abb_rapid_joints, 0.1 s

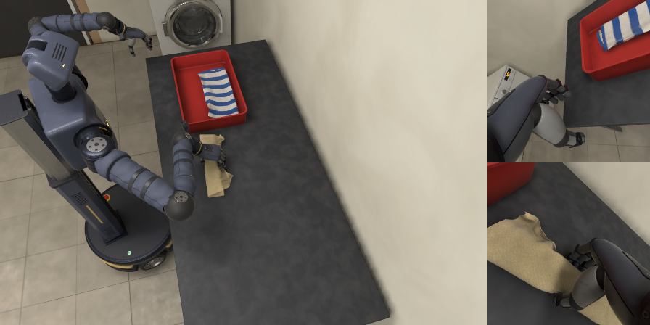R joints 84 67 -104 134 36 -79 96, 449 -266 875, 1 0 -100, 95 -32 1, 49, tips 15 8 124, 21 73 125, 4 71 125, -13 70 122, -28 90 109. L joints 96 96 -85 133 71 -71 45, 418 383 1013, 0 1 -100, -100 -10 0, 70, tips 15 -4 125, 21 -90 126, 4 -90 125, -13 -90 122, -27 -90 109. Torso joints 658. Base. Camera 149 -995 2082, 29 46 -84, 86 -52 1
T_ROB_R: MoveAbsJ [84.4,67.0,-104.2,133.8,36.3,-78.6,95.9], vmax, fine, tool0;
T_ROB_R: g_MoveTo 49.5;
T_ROB_R: Set_thumb [15.0,7.6,124.3];
T_ROB_R: Set_index [20.7,72.8,125.3];
T_ROB_R: Set_middle [4.1,71.2,125.4];
T_ROB_R: Set_ring [-12.7,70.1,121.5];
T_ROB_R: Set_little [-27.5,90.2,108.9];
T_ROB_L: MoveAbsJ [96.4,95.9,-85.3,132.6,71.2,-71.5,45.0], vmax, fine, tool0;
T_ROB_L: g_MoveTo 70.4;
T_ROB_L: Set_thumb [14.9,-4.4,124.6];
T_ROB_L: Set_index [21.0,-89.7,125.7];
T_ROB_L: Set_middle [4.0,-89.8,125.5];
T_ROB_L: Set_ring [-12.5,-89.7,121.7];
T_ROB_L: Set_little [-27.2,-89.8,109.0];
Set_torso [658.2];
Set_base [0.0,0.0,0.0];

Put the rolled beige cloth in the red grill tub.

T_ROB_R: MoveAbsJ [84.2,67.0,-104.4,133.6,36.7,-78.3,95.7], vmax, fine, tool0;
T_ROB_R: g_MoveTo 33.6;
T_ROB_R: Set_thumb [16.0,32.5,121.3];
T_ROB_R: Set_index [20.7,60.8,123.3];
T_ROB_R: Set_middle [4.1,66.2,123.4];
T_ROB_R: Set_ring [-12.7,67.1,120.5];
T_ROB_R: Set_little [-27.5,89.2,108.9];
T_ROB_L: MoveAbsJ [96.5,95.8,-85.2,132.5,71.2,-71.6,45.0], vmax, fine, tool0;
T_ROB_L: g_MoveTo 70.2;
T_ROB_L: Set_thumb [14.9,-4.6,124.6];
T_ROB_L: Set_index [21.1,-88.8,125.7];
T_ROB_L: Set_middle [4.1,-90.0,125.5];
T_ROB_L: Set_ring [-12.5,-89.8,121.7];
T_ROB_L: Set_little [-27.2,-90.7,108.5];
Set_base [0.2,0.0,0.0];
